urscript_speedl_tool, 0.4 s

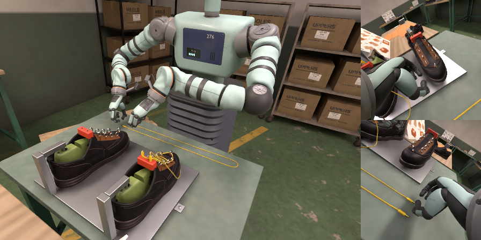R -232 466 764, 28 95 -14, -46 1 -89, 6, tips 15 26 91, 15 52 92, 6 36 63. L -134 387 618, -27 94 22, 51 -6 86, 6, tips 15 -26 90, 15 -53 92, 5 -37 62. Base. Camera 491, 3 50 86, 100 -6 0

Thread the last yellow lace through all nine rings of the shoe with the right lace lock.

speedl(in_tool([0.005, 0.000, 0.001, 0.00, 0.00, 0.00]), a=5) # right
rq_move(237) # right
set_thumb([0.000, 0.000, 0.000]) # right
set_index([0.000, 0.000, 0.000]) # right
set_middle([0.000, 0.000, 0.000]) # right
speedl(in_tool([-0.001, 0.000, -0.002, 0.00, 0.00, 0.00]), a=5) # left
rq_move(237) # left
set_thumb([0.000, 0.000, 0.000]) # left
set_index([0.000, 0.000, 0.000]) # left
set_middle([0.000, 0.000, 0.000]) # left
set_base([0.000, 0.000, 0.000])
